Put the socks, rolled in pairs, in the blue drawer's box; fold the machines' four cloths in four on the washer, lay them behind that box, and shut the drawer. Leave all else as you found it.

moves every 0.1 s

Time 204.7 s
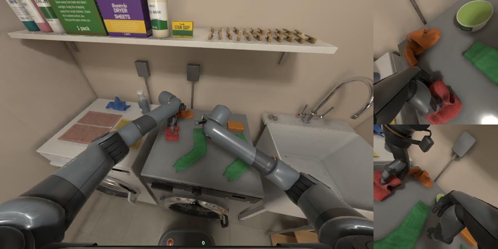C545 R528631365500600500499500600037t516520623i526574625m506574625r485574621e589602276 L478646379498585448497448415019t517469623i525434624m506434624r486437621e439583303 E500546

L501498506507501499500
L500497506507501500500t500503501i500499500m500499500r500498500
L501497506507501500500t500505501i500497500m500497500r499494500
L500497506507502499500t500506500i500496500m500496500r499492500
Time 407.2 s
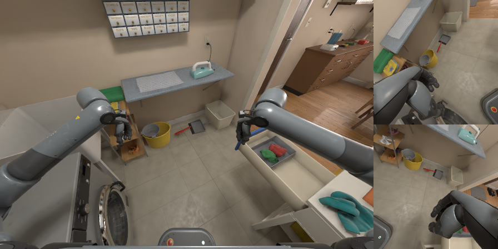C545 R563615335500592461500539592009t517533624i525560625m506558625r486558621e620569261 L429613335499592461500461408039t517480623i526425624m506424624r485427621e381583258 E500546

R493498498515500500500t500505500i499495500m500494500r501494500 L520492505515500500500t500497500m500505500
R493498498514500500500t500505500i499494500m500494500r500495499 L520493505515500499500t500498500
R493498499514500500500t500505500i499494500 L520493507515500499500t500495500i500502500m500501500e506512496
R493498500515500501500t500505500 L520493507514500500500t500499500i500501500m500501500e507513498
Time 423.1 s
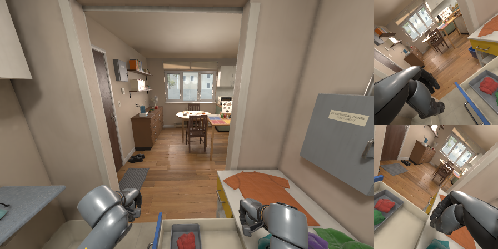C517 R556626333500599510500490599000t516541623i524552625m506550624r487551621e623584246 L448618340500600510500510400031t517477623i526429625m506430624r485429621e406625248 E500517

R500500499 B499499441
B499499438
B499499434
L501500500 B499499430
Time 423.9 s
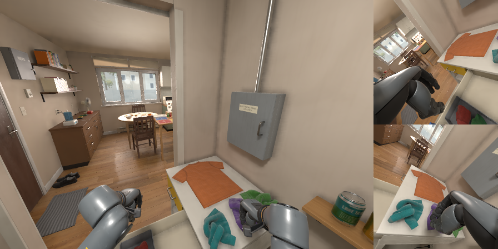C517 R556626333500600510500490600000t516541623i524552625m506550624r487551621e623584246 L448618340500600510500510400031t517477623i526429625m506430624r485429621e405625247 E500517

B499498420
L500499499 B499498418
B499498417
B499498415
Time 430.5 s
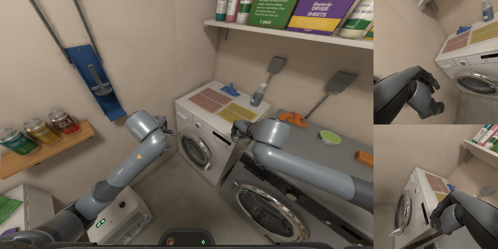C546 R555613336500599510500490599000t516541623i524552625m506550624r487551621e624572246 L472609340500600510500510400031t517477623i526429625m506430624r485429621e416615262 E500546

B500500523
R499500500 B500500541
L498500500 B500500552
R497499501 L497500500 B500500551
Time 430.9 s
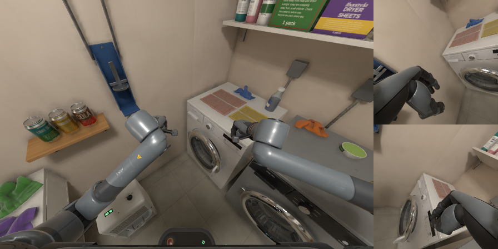C546 R555613336500599510500490599000t516541623i524552625m506550624r487551621e624572244 L472608340500600510500510400031t517477623i526429625m506430624r485429621e417615263 E500546

B500500539
R501500499 B501500519
B507500503
R503500499 L504500500 B520500497
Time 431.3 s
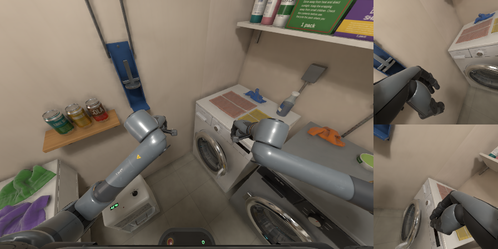C545 R555613337500599510500490599000t516541623i524552625m506550624r487551621e623573248 L472608340500599510500510401031t517477623i526429625m506430624r485429621e416615261 E500546

R502501502 B535500500
B545500506
B546501508
B539501508
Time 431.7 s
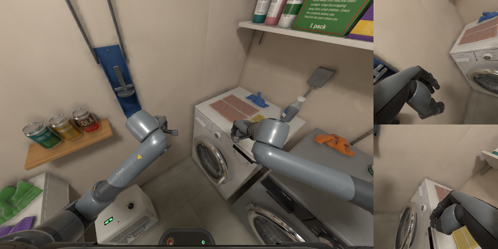C546 R555614336500600510500490600000t516541623i524552625m506550624r487551621e624572242 L472609339500600509500509400031t517477623i526429625m506430624r485429621e417615257 E500546

B524501506
B509501502
L500496492 B506501493
B512501478
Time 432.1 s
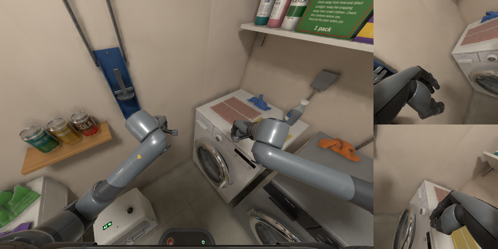C545 R555613337500599511500489599000t516541623i524552625m506550624r487551621e624573249 L472608340500599511500511401031t517477623i526429625m506430624r485429621e416615262 E500546

B522500464
R502504507 L502504508 B530500454
L503503506499501500500 B537499447
R502501501 L502500501 B542499439
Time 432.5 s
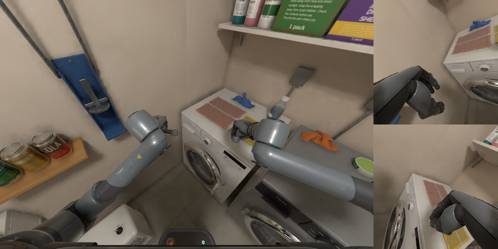C546 R556614336500600510500490600000t516541623i524552625m506550624r487551621e623572246 L472609339500600510499510400031t517477623i526429625m506430624r485429621e416615256 E500546

B547498432
B550497427
R501501501 B552497423
B553497423
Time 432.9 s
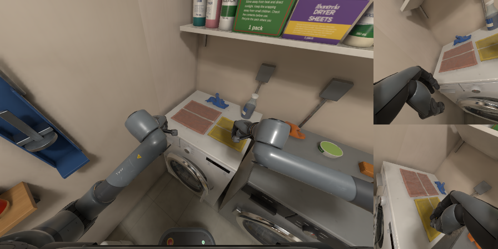C546 R556613336500599510500490600000t516541623i524552625m506550624r487551621e623572246 L472609340500600510499510400031t517477623i526429625m506430624r485429621e416615256 E500546

B553497425
B551497426
B547497431
B542497438
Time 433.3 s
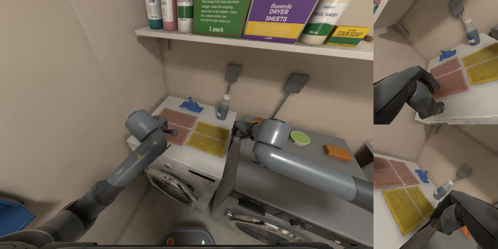C546 R556614336500600510500490600000t516541623i524552625m506550624r487551621e623572246 L472609340500600510499510400031t517477623i526429625m506430624r485429621e415615257 E500546

B537498447
B531498457
R499499499 B524499467
L499499498 B516499478
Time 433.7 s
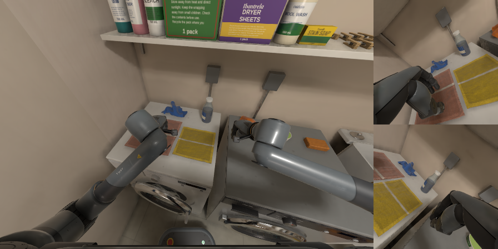C546 R555614336500600510500490600000t516541623i524552625m506550624r487551621e623572245 L472609339500600510499510400031t517477623i526429625m506430624r485429621e416615259 E500546

B508500491
R498499498 L498499497
hold
hold
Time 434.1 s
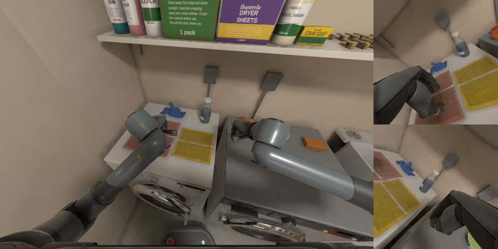C545 R555613336500599510500490599000t516541623i524552625m506550624r487551621e624573247 L472608340500600510499510400031t517477623i526429625m506430624r485429621e416615262 E500546

hold
hold
R500501500 L500501500
R500506499e500506500 L500506499e500506500
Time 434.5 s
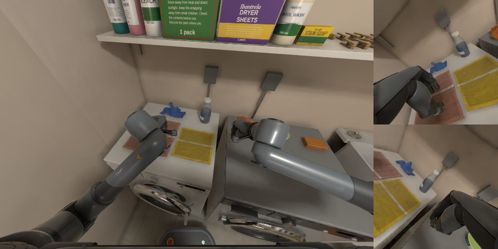C546 R555614336500599510500490599000t516541623i524552625m506550624r487551621e623572246 L472609339500600510499510400031t517477623i526429625m506430624r485429621e416615261 E500546

R500513499e500514500 L500514499e500514501
R500521500e500521500 L500521500e500520500
R500526501e499524500 L500525501e500522497
R500526501e499523500 L500525501e500522497
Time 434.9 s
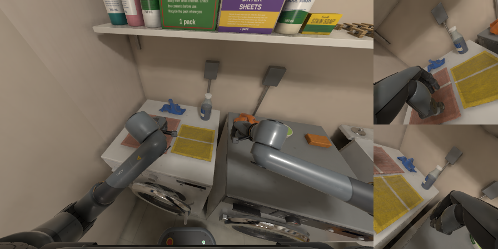C546 R555615336500600510500490600000t516541623i524552625m506550624r487551621e623572246 L472610339500600510499510400031t517477623i526429625m506430624r485429621e416614260 E500546

R500521500e500521500 L500521500e500521499
R500519499e500520500 L500520499e500520500
R499518500e500520501 L499518499e500520501
R499513501e501517502 L499513500e501519505
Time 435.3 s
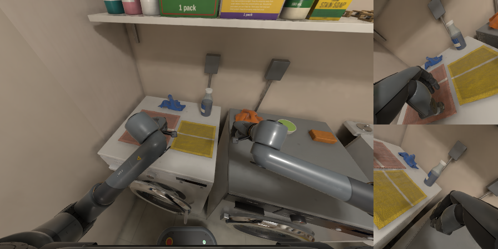C546 R555615336500599510500490599000t516541623i524552625m506550624r487551621e623572246 L472610339500600510499510400031t517477623i526429625m506430624r485429621e416614260 E500546

hold
R500500500
hold
hold
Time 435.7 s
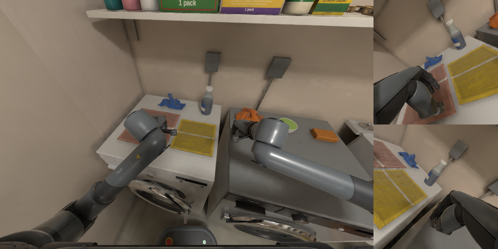C546 R555613336500599510500490599000t516541623i524552625m506550624r487551621e624572247 L472608340500600510499510400031t517477623i526429625m506430624r485429621e416615261 E500546

L500501500
R497502500 L496501502
R484504498498501500500 L482502506499501500500
R471506496496503500500 L467503509498502500500
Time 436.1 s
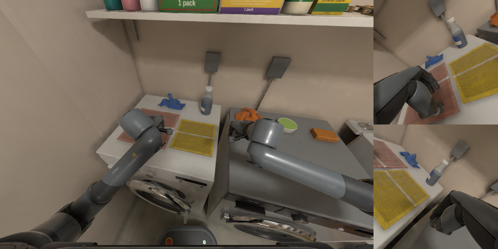C546 R550615336500600508501492600000t516541623i524552625m506550624r487551621e622575249 L466609341500600509498509400031t517477623i526429625m506430624r485429621e414615260 E500546

R465507496495503500500 L460503511498503500500
R464508496495503500500 L459503512498503500500
R466508495495503500500 L461503512499502500500
R467508495495503500500 L462503511499502500500
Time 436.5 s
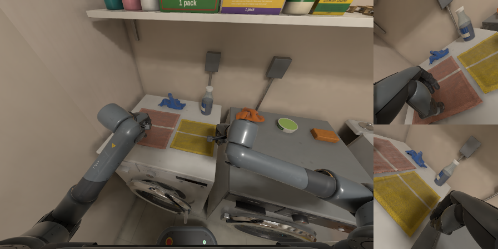C546 R535618333500600501506499600000t516541623i524552625m506550624r487551621e613586262 L449610346501600506494506400031t517477623i526429625m506430624r485429621e408613255 E500546

R467507494495503501500 L461503511498503501500
R466506493495503501500 L460503511498503501500
R466505490495502500500 L461503512499502500500
R466504487495500500500e474510521 L461503512499502500500
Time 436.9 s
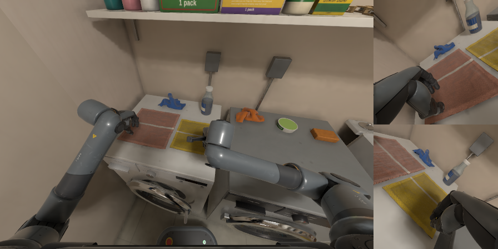C546 R520621329500600493510507599000t516541623i524552625m506550624r487551621e601594273 L432612351500600503490503401031t517477623i526429625m506430624r485429621e402610253 E500546

R465502485496500501500e474508519 L461503511498503500500
R466502484496500501500 L461503511498503501500
R466502483496500500500 L461502512499502501500
R466502483496500500500 L465502510499502500500
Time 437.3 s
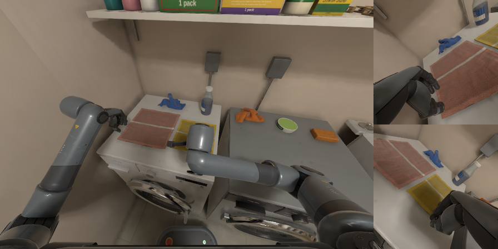C546 R505622322499599487510513599000t516541623i524552625m506550624r487551621e588598281 L415613356500600501486500401031t517477623i526429625m506430624r485429621e398607254 E500546

R465501484496500500500 L479501506
R466502483496500501500
R468503481496500501500
R471504478496500500500
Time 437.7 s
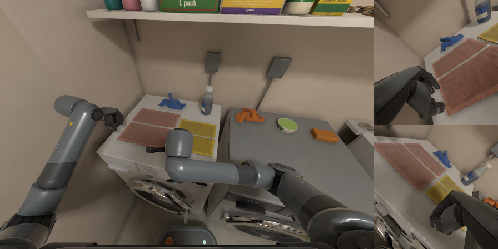C546 R492622315498598482510518598000t516541623i524552625m506550624r487551621e574602285 L411613357500600500485500401031t517477623i526429625m506430624r485429621e397605254 E500546

R473506475496500500500e476505503
R475509471496500501500e483500505
R479511467495500501500e487496508
R481513465495499501500e488495508
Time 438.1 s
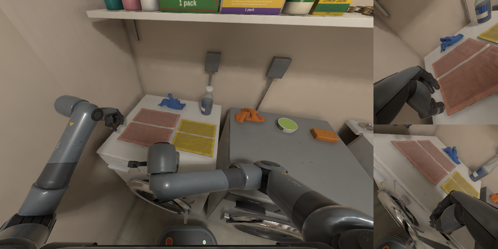C546 R479627301498597475510525596000t516541623i524552625m506550624r487551621e565602287 L411613357500600500485500401031t517477623i526429625m506430624r485429621e397605254 E500546

R483515468496500501500e488497505
R485518471498500500500e488503499
R488524476500500500500e491507494
R492530481502500500500e496507493
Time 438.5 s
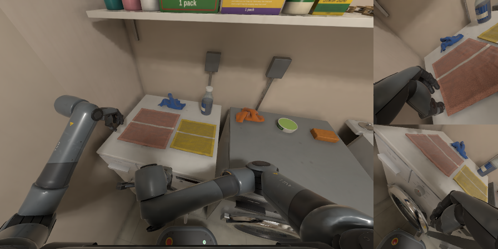C546 R473636289497596474510526596000t516541623i524552625m506550624r487551621e561603288 L411613357500600500485500401031t517477623i526429625m506430624r485429621e397605254 E500546

R495533485503500500500e499507494
R497536488504500500500e499506494
R497537489505500500500
R497537489505500500500
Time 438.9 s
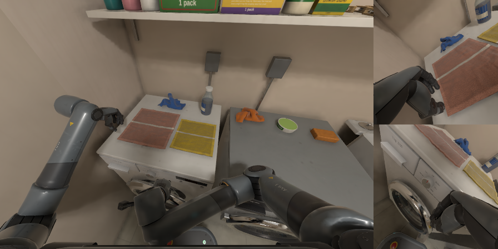C546 R471652284498598481510520598000t516541623i524552625m506550624r487551621e559606285 L411613357500600500485500401031t517477623i526429625m506430624r485429621e397605254 E500546

R498536489505500500500
R500535490506500499500
R502534490508500499500e495505494
R504533491510500500500e494505495
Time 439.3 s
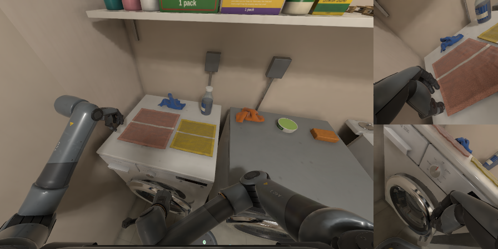C546 R471666280500599489509511599000t516541623i524552625m506550624r487551621e557609281 L411613357500600500485500401031t517477623i526429625m506430624r485429621e397605254 E500546

R506532492511501500500e494506493
R507531492512501499500
R507531492512500499500
R507531492512500499500
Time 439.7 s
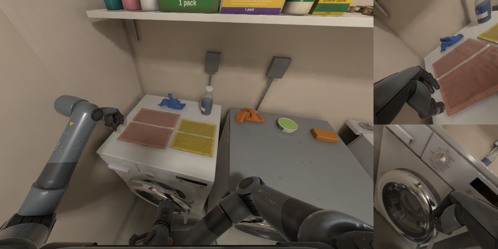C546 R474681277501600510510490599000t516541623i524552625m506550624r487551621e554612277 L411613357500600500485500401031t517477623i526429625m506430624r485429621e397605254 E500546

R507532493512500499500e494514477
R507534495512501499500e496518468
R507536496512502499500e495519462
R506538497512503499500e490517458
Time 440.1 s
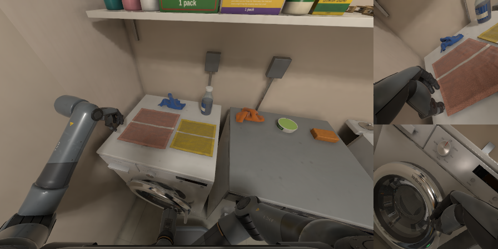C546 R477694275503597526511474596000t516541623i524552625m506550624r487551621e552619264 L411613357500600500485500401031t517477623i526429625m506430624r485429621e397605254 E500546

R505539499513503498500e484514456
R504536500512503499500e480510459
R503521500507501499500e487505475
R502506500502500500500
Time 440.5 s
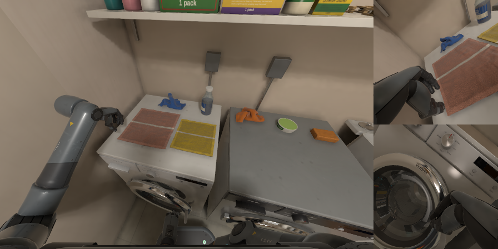C546 R479708275506591541513459590000t516541623i524552625m506550624r487551621e545624248 L411613357500600500485500401031t517477623i526429625m506430624r485429621e397605254 E500546

hold
hold
hold
R501500502
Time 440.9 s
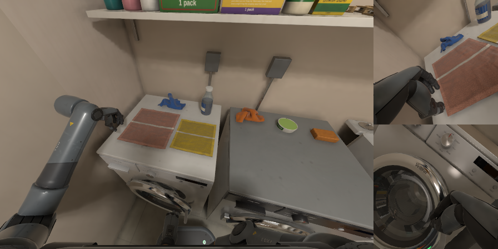C546 R479708275506591540513459590000t516541623i524552625m506550624r487551621e545624248 L411613357500600500485500401031t517477623i526429625m506430624r485429621e397605254 E500546

R503501509
R505501516e507500501
R506501519
R506501518
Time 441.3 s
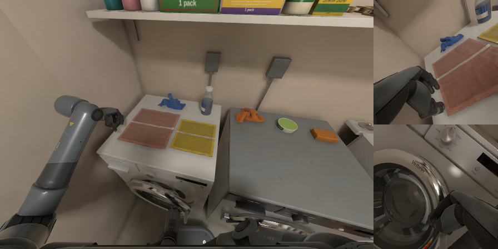C546 R481709282506591540513459590000t516541623i524552625m506550624r487551621e547624249 L411613357500600500485500401031t517477623i526429625m506430624r485429621e397605254 E500546

R504500514
R502500510
R502500509t501504499m500501500
R503500509m500501500
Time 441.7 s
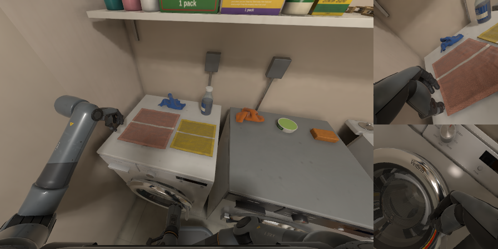C545 R482709285506591541513459590000t517540623i524552625m506548624r487551621e548624251 L411613357500600500485500401031t517477623i526429625m506430624r485429621e397605254 E500546

R503500511
R503500513
R504501514 L501501502
R504501515
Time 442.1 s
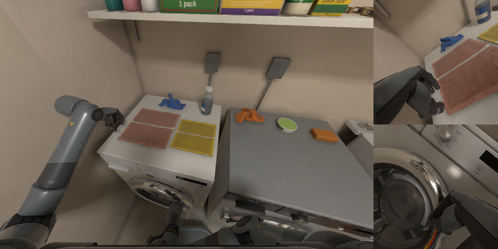C545 R482708288506591542514458590000t517539624i524551624m506544623r487551621e549624253 L412613358500600501485501401031t517477623i526429625m506430624r485429621e397605255 E500546

R504501514t500505498m500506501
hold
hold
R502501509t501505499m500507502
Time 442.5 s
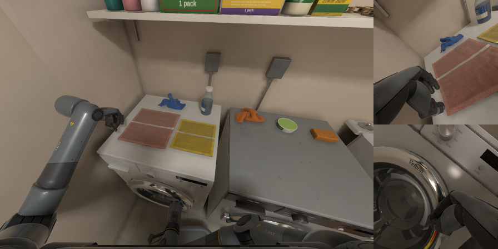C545 R483708289506591542514458590000t517539623i524551624m506545622r487551621e549623253 L412613358500600500485500401031t517477623i526429625m506430624r485429621e397605255 E500546

hold
R502501509 L499501501
R502501510
R502501511 L500501501
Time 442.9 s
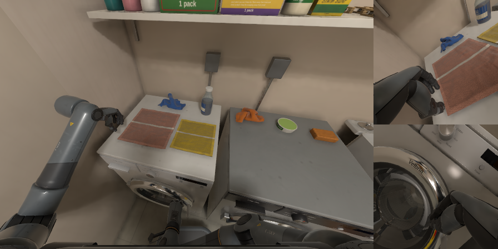C545 R483708290506591542514458590000t518539624i524551624m506544622r487551621e549623253 L411613358500600501485501401031t517477623i526429625m506430624r485429621e397605255 E500546

R502501512
R503501513t501504498
R503501514
Rm500509503
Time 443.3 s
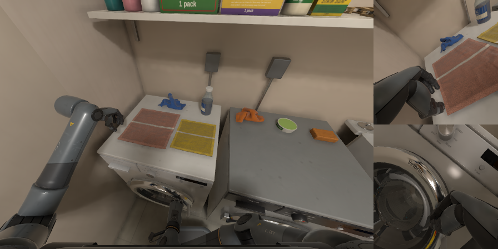C545 R483708291506590542514457589000t518538623i524551624m506541621r487551621e549623254 L411613358500600501485501401031t517477623i526429625m506430624r485429621e397606255 E500546

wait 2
R503502514
R504502516m500511504 L501501503
R504502517
R504502518
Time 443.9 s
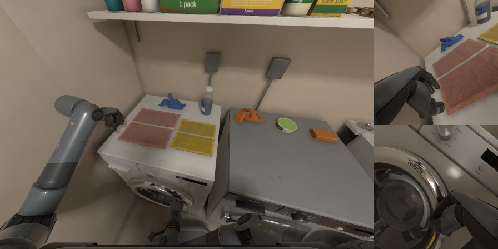C545 R483708291506590543514457589000t518538623i524551624m506539620r487550620e549623254 L412613358500600501485501401031t517477623i526429625m506430624r485429621e397606256 E500546

hold
hold
R504503517t501504499m500515506
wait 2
R505503518
R505503520
R506503522
R506503522 L499502503
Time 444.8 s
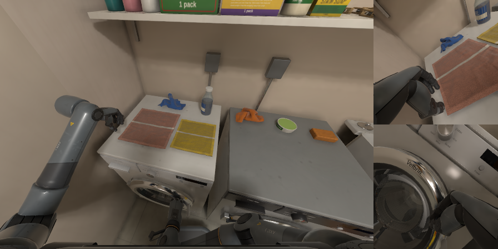C545 R483708292506590543514456589000t519538623i524551624m506535617r487547619e549623255 L412613358500600501485501401031t517477623i526429625m506430624r485429621e397606256 E500546

hold
R506504522 L501503505
hold
R500501502499500500500 L500502504
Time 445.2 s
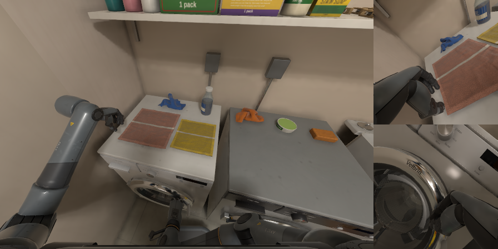C545 R483708293506590544515456589000t519538623i524551624m506533617r488546618e549623255 L412613358500600501485501401031t517477623i526429625m506430624r485429621e397606256 E500546

Rt500502499i500500499m500519508r499507502
Rt500498500i500502500m500514505r499506501
Rt500496500i500503500m500516505r500505501
Rm500518506
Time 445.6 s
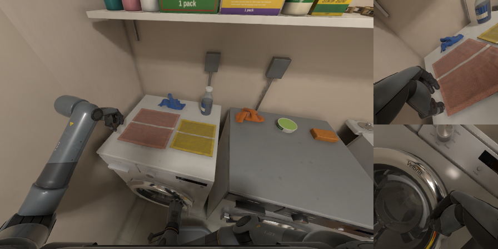C545 R483708290506589545515455588000t520539623i524553624m506540619r487552620e548623252 L411613358500600500485500401031t517477623i526429625m506430624r485429621e397605255 E500546

R502501507i500502500m500520507r500505501 L499501501
R500501501497499500500t499499500m500523508
R499500495496499499500 L501501502
R497499490495498499500t499501500m500520506
